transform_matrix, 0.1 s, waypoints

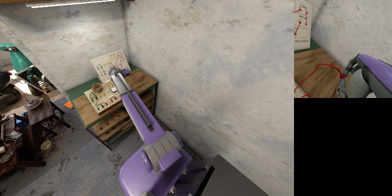R 770 -291 1040, 9 -28 -96, 18 -94 29, 0, tips 17 38 104, 19 58 104, 7 33 70, -8 29 64, -17 31 56. Base. Head -42 50. Camera 14 119 1673, 48 -43 -76, -67 -74 0
matrix: 0.979 0.182 0.089 0.770 0.199 -0.939 -0.280 -0.291 0.032 0.292 -0.956 1.040; gripper: 0.000; thumb: 0.017 0.038 0.104; index: 0.019 0.058 0.104; middle: 0.007 0.033 0.070; ring: -0.008 0.029 0.064; little: -0.017 0.031 0.056
base: 0.000 0.000 0.000
head: -0.734 0.866

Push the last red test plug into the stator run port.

matrix: 0.987 0.050 0.153 0.767 0.090 -0.959 -0.269 -0.265 0.133 0.279 -0.951 1.044; thumb: 0.020 0.051 0.095; index: 0.021 0.047 0.096; middle: 0.007 0.032 0.070; ring: -0.009 0.028 0.062; little: -0.016 0.031 0.057
